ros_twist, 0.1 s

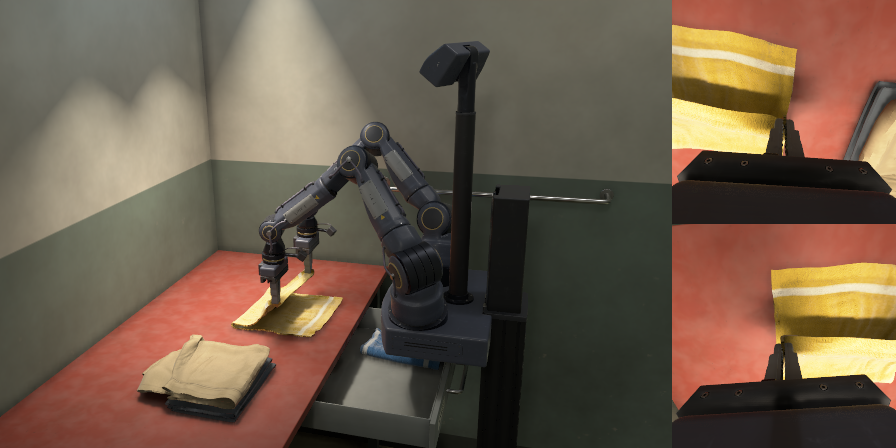R 487 -185 932, 0 0 -100, 0 100 0, 3. L 502 71 936, 0 0 -100, 0 100 0, 4. Base. Camera -194 1737 1768, 27 -91 -32, -96 -28 -2

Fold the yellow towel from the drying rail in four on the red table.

right_twist: {linear: {x: -0.125, y: -0.003, z: -0.094}, angular: {x: 0.00, y: 0.00, z: 0.00}}
right_gripper: {position: 0.000}
left_twist: {linear: {x: -0.123, y: -0.001, z: -0.103}, angular: {x: 0.00, y: 0.00, z: 0.00}}
left_gripper: {position: 0.003}
cmd_vel: {linear: {x: 0.000, y: 0.000}, angular: {z: 0.00}}
